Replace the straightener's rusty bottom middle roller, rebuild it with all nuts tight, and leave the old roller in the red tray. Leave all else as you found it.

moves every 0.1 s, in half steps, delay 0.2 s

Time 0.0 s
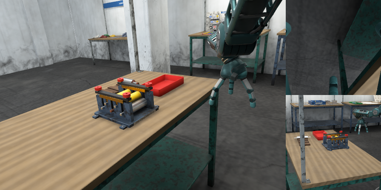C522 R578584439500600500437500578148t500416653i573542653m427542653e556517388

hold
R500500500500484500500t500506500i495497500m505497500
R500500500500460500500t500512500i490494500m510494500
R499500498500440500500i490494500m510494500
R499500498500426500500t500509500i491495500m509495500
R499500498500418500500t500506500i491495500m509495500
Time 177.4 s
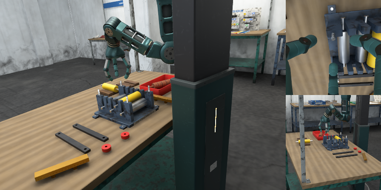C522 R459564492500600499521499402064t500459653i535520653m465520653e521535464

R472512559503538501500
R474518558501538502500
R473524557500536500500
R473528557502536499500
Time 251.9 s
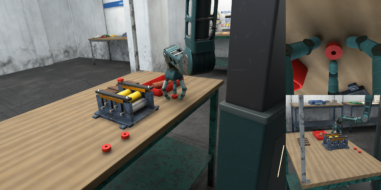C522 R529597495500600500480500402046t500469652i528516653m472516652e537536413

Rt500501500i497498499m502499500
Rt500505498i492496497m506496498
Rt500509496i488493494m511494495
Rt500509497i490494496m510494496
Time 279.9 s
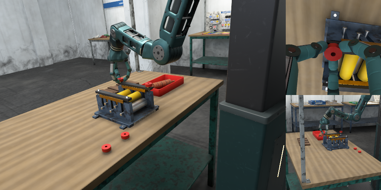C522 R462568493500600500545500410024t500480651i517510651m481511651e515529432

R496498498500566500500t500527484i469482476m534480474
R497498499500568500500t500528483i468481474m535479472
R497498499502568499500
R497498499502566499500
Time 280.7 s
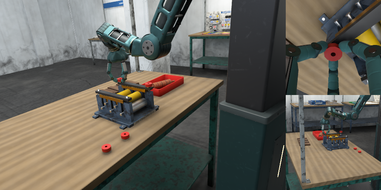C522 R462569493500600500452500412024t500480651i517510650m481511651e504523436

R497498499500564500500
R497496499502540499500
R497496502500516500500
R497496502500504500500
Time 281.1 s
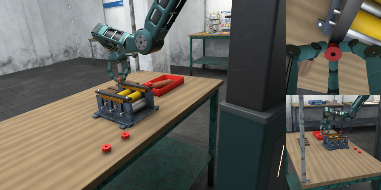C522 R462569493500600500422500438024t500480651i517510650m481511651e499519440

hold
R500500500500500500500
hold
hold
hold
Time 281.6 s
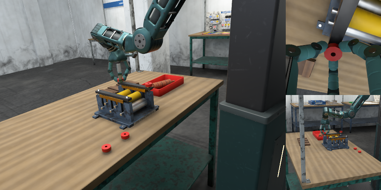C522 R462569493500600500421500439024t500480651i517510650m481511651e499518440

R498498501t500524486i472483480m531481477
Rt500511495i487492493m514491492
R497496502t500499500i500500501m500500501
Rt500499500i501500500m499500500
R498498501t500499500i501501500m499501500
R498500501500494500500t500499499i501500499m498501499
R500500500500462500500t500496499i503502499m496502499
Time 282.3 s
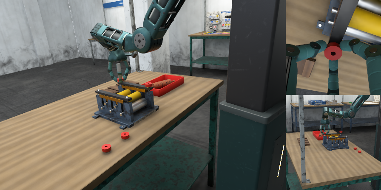C522 R462568493500600500421500439029t500477651i519511651m480512652e498518440

R499500498500426500500t500494500i505503500m496503500
R501500497500406500500t500494501i506504501m496502501
R502500499500402500500i504503501
R503500501501402502500t500498501i502501501m498501501
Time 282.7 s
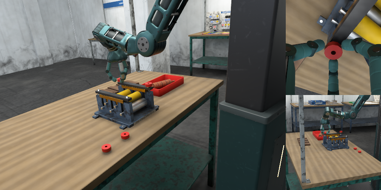C522 R462568493500600499447500415037t500473651i523513651m476514651e501521438

R503500501501402502500t500499501
R503500501500402500500
R500500500500408500500
R501500502501440502500
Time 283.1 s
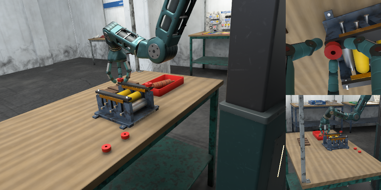C522 R462568493500600500514500401043t500470652i526515652m474515652e510527432

hold
hold
hold
Rt500505500i496498500m504497500
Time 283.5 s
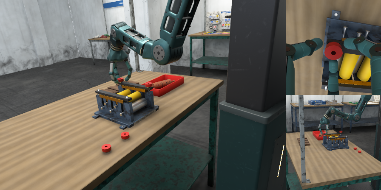C522 R462568493499600500548500412043t500470652i526515652m474515652e515529432

Rt500511500i491495500m509495500
Rt500508498i490494497m510494497
Rt500501500i499500500m501500500
Rt500504498i496498498m504498498
Rt500517493i481489490m520489490
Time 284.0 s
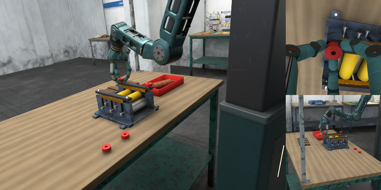C522 R462568493500600500547500412030t500476652i520512652m480512652e515529432

Rt500529485i467481477m534481477
Rt500532481i463478470m538478470
R500498500500514500500i463479471
R500498500500538500500
R500498500499558498500m536479471
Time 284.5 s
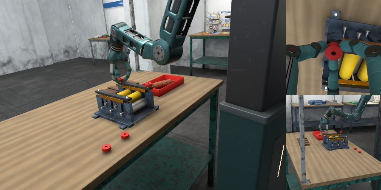C522 R462568493500600500548500412024t500480651i518510651m482510651e515529432

R499498498502566499500
R499498498502566499500
R499498498500566500500
R500498500500566500500
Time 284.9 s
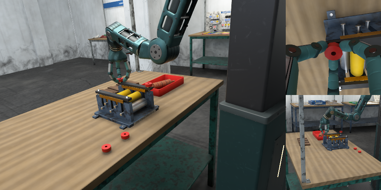C522 R462568493500600501509501400024t500480651i518510651m482510651e510527432

R500498500500566500500
R499498498500566500500
R499498498500566500500
R500498500500566500500
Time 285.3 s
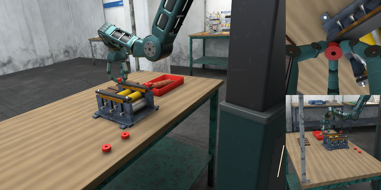C522 R462568493500600500468500405024t500480651i518510651m482510651e506525434

R500498500500566500500
R499498498500552500500
R500498500500528500500
hold
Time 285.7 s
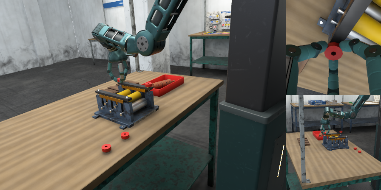C522 R462568493500600501429501430024t500480651i518510651m482510651e500520439

hold
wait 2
R499496498
R497496499
hold
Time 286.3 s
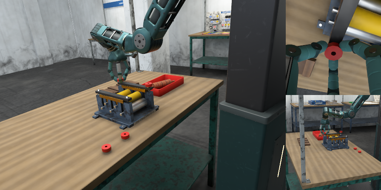C522 R462568493500600500421501439024t500480651i518510651m482510651e499519440

hold
Rt500524487i471484480m529484480
Rt500509496i489494495m511494495
Rt500499500i500500501m500500501
Rt500499500i501500500m499501500
Rt500499500i501501500m499501500
R500500500499494498500t500499499i501501499m498501499
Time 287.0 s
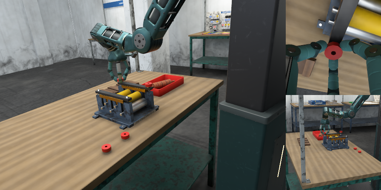C522 R462568493500600501421501439028t500477652i520511652m481511652e498518440

R502500499497462499500t500496499i504502499m495503499
R502500499498426501500t500494500i505503500m495503500
R502500499500406500500m495503501
R502500499500402500500
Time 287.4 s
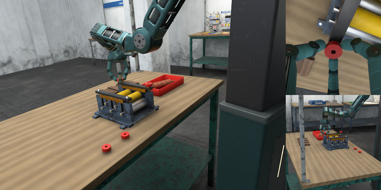C522 R461568493500600499433500426034t500474651i522513651m478513651e501521438

R502500499500402500500
R502500499501402502500
R501500502501402502500
R501500502500408500500
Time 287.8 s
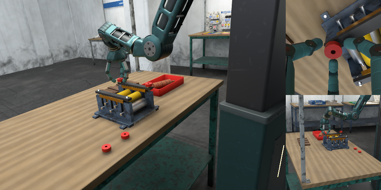C522 R462568493501600499488499401042t500470652i526515652m475515652e508526434

R501500502500440500500
hold
hold
hold
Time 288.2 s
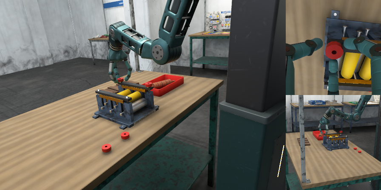C522 R462568493500600500546500411043t500470652i526515652m474515652e514528432

hold
hold
R503502498
hold
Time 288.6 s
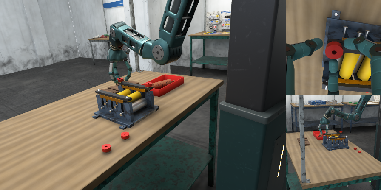C522 R462568493500600500548500412043t500470652i526515652m474515652e514528432

hold
hold
Rt500505500i496498500m504498500
Rt500510500i491495500m509495500
Rt500503499i495497499m505497498
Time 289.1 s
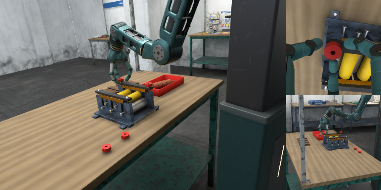C522 R462568493500600500547500412042t500471652i525515652m475515652e515529432

Rt500514494i482490491m518489491
Rt500499500i501500500m502499500
Rt500507498i491495497m509495497
Rt500518492i477487487m523487487
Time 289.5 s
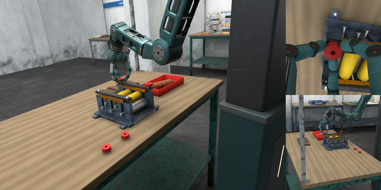C522 R462568493500600500547500412026t500478651i518511651m482510650e515529432

Rt500530483i464479472m535480472
Rt500530482i464479471m535480471
R499500503
R499498503500514500500i465480472
R499498503500538500500
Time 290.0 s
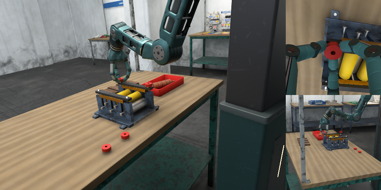C522 R462568493500600500547500412024t500479651i518510651m483510651e515529432

R499498503500558500500
R498498501502566499500
R500500500500500500500
Rm533481473
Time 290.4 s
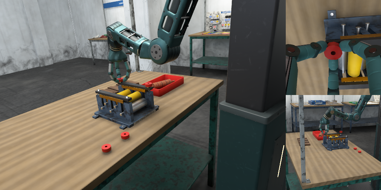C522 R462568493500600499522499402024t500479651i518510651m483510651e513528432

Ri463479471m532482475
hold
hold
R501500502
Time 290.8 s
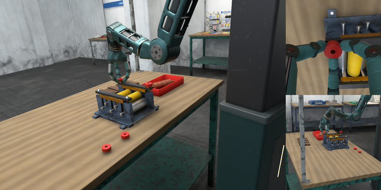C522 R461568492500600499527499404024t500478651i518511651m485509650e513528432

hold
hold
hold
hold
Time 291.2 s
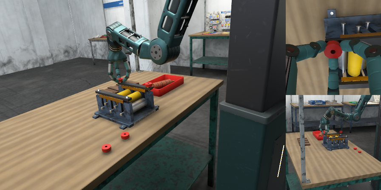C522 R461568492500600500527499404024t500478651i519511651m485509650e512528432

R501500502
Ri464478470m532482475
hold
Ri464478470m532482475
Rt500521490i474484484m522488486
R502500503t500505498i493496497m506497497
R503500505t500499500i501500500m499500500
Rt500499500
Rt500498500i501501500m499500500
R502498503t500498500i501501500m499500500
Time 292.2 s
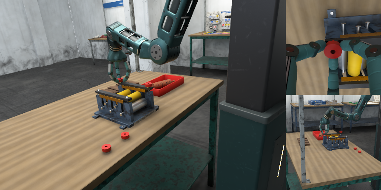C522 R462568492500600500527499404027t500476651i520511652m483510651e512528432

R501490502t500492500i507504500m492504500
R500470500500498500500t500491500i509505500m489507500
R503458486500494500500t500493501m488507501
R506464448500486500500i504502501m493504501
